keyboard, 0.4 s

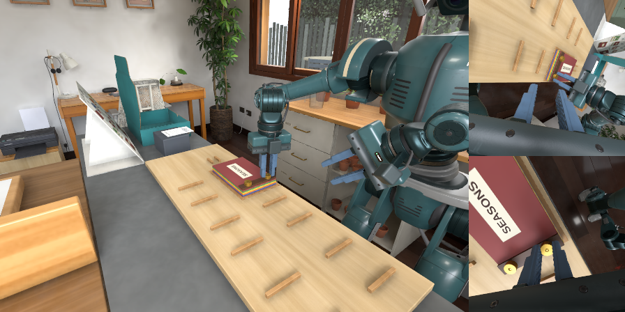R 92 356 643, -1 100 0, 97 1 26, 18. L 202 253 457, -53 64 56, -44 -77 47, 30. Base. Camera 423, -1 43 90, 100 1 0

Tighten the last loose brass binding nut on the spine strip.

R> a1 q10 z11
